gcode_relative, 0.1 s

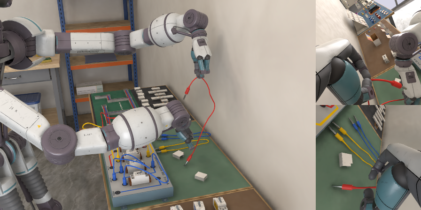R 804 140 100, 42 14 -90, -32 95 0, 12, tips 24 35 133, 26 81 135, 9 54 93. L 833 187 399, 1 -3 -100, -47 88 -3, 0, tips 24 -48 134, 28 -65 136, 9 -56 79. Base. Camera 1005 -1167 843, -24 89 -38, 97 24 -4

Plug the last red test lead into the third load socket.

T1 G91 G1 X0.0 Y0.0 Z0.0 A0.0 B0.0 C0.0 S12.2
T2 G91 G1 X0.0 Y0.0 Z0.0 A0.0 B0.0 C0.0 S0.3
